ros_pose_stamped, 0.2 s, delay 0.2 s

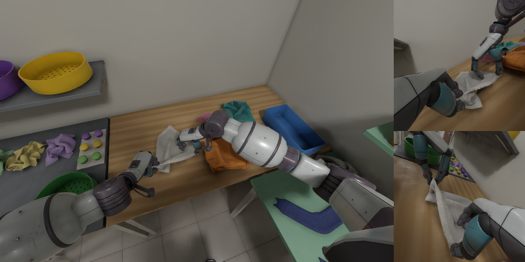R 578 -24 23, 0 0 -100, 48 88 0, 50, tips 22 23 153, 30 93 155, 6 93 154. L 479 142 58, 24 -20 -95, -97 5 -25, 0, tips 23 -50 153, 32 -65 155, 5 -60 154. Base. Head -7 51. Camera 156 -9 694, 62 -8 -78, -12 -99 0
right_pose: {position: {x: 0.5781, y: -0.0240, z: 0.0227}, orientation: {x: -0.248, y: -0.969, z: -0.001, w: 0.002}}
right_gripper: {position: 0.0502}
right_thumb: {thumb_x: 0.0218, thumb_y: 0.0226, thumb_z: 0.1534}
right_index: {index_x: 0.0298, index_y: 0.0930, index_z: 0.1546}
right_middle: {middle_x: 0.0058, middle_y: 0.0934, middle_z: 0.1545}
left_pose: {position: {x: 0.4789, y: 0.1420, z: 0.0575}, orientation: {x: -0.670, y: 0.725, z: -0.156, w: 0.021}}
left_gripper: {position: 0.0000}
left_thumb: {thumb_x: 0.0235, thumb_y: -0.0500, thumb_z: 0.1531}
left_index: {index_x: 0.0321, index_y: -0.0651, index_z: 0.1548}
left_middle: {middle_x: 0.0051, middle_y: -0.0602, middle_z: 0.1539}
base: {forward: 0.0000, left: 0.0000, turn_left: 0.000}
head: {pan: -0.122, tilt: 0.894}

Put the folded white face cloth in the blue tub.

right_pose: {position: {x: 0.5781, y: -0.0236, z: 0.0189}, orientation: {x: -0.248, y: -0.969, z: -0.001, w: 0.002}}
right_gripper: {position: 0.0481}
right_thumb: {thumb_x: 0.0207, thumb_y: 0.0245, thumb_z: 0.1534}
right_index: {index_x: 0.0298, index_y: 0.0914, index_z: 0.1545}
right_middle: {middle_x: 0.0058, middle_y: 0.0920, middle_z: 0.1542}
left_pose: {position: {x: 0.4789, y: 0.1420, z: 0.0576}, orientation: {x: -0.670, y: 0.726, z: -0.156, w: 0.021}}
left_thumb: {thumb_x: 0.0258, thumb_y: -0.0839, thumb_z: 0.1371}
left_index: {index_x: 0.0281, index_y: -0.0416, index_z: 0.1432}
left_middle: {middle_x: 0.0068, middle_y: -0.0496, middle_z: 0.1477}
base: {forward: -0.0001, left: 0.0001, turn_left: 0.000}
